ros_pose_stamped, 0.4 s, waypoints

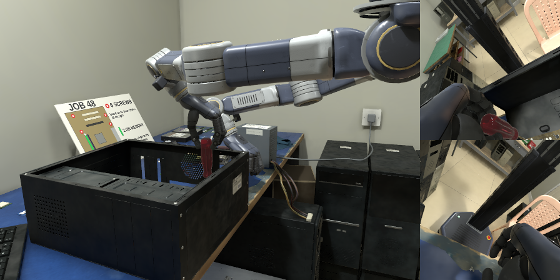R 483 -74 51, 0 0 -100, -100 2 0, 8, tips 18 31 106, 18 64 108, 6 44 74, -10 41 66, -21 39 60. L 511 114 193, 1 -3 -100, 94 35 0, 24, tips 16 -28 124, 22 -67 125, 5 -66 125, -13 -62 121, -28 -64 109. Base. Camera 33 822 411, 53 -81 -24, -84 -55 -2
right_pose: {position: {x: 0.4830, y: -0.0735, z: 0.0507}, orientation: {x: -0.699, y: 0.715, z: 0.000, w: 0.000}}
right_gripper: {position: 0.0081}
right_thumb: {thumb_x: 0.0179, thumb_y: 0.0305, thumb_z: 0.1064}
right_index: {index_x: 0.0178, index_y: 0.0636, index_z: 0.1077}
right_middle: {middle_x: 0.0064, middle_y: 0.0436, middle_z: 0.0738}
right_ring: {ring_x: -0.0102, ring_y: 0.0407, ring_z: 0.0658}
right_little: {little_x: -0.0213, little_y: 0.0386, little_z: 0.0599}
left_pose: {position: {x: 0.5110, y: 0.1140, z: 0.1934}, orientation: {x: 0.570, y: 0.821, z: -0.009, w: 0.010}}
left_gripper: {position: 0.0240}
left_thumb: {thumb_x: 0.0160, thumb_y: -0.0278, thumb_z: 0.1243}
left_index: {index_x: 0.0215, index_y: -0.0674, index_z: 0.1252}
left_middle: {middle_x: 0.0049, middle_y: -0.0663, middle_z: 0.1246}
left_ring: {ring_x: -0.0129, ring_y: -0.0619, ring_z: 0.1214}
left_little: {little_x: -0.0275, little_y: -0.0637, little_z: 0.1088}
base: {forward: 0.0000, left: 0.0000, turn_left: 0.000}

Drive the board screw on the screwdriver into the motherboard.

right_pose: {position: {x: 0.4832, y: -0.0739, z: 0.0506}, orientation: {x: -0.699, y: 0.715, z: 0.000, w: 0.001}}
right_gripper: {position: 0.0086}
right_thumb: {thumb_x: 0.0180, thumb_y: 0.0297, thumb_z: 0.1065}
right_index: {index_x: 0.0184, index_y: 0.0633, index_z: 0.1076}
right_middle: {middle_x: 0.0063, middle_y: 0.0440, middle_z: 0.0737}
right_ring: {ring_x: -0.0102, ring_y: 0.0406, ring_z: 0.0655}
right_little: {little_x: -0.0207, little_y: 0.0387, little_z: 0.0593}
left_pose: {position: {x: 0.5155, y: 0.1175, z: 0.2111}, orientation: {x: 0.287, y: 0.958, z: -0.016, w: -0.002}}
left_gripper: {position: 0.0085}
left_thumb: {thumb_x: 0.0190, thumb_y: -0.0578, thumb_z: 0.1123}
left_index: {index_x: 0.0200, index_y: -0.0451, index_z: 0.1173}
left_middle: {middle_x: 0.0051, middle_y: -0.0582, middle_z: 0.1216}
left_little: {little_x: -0.0275, little_y: -0.0637, little_z: 0.1089}
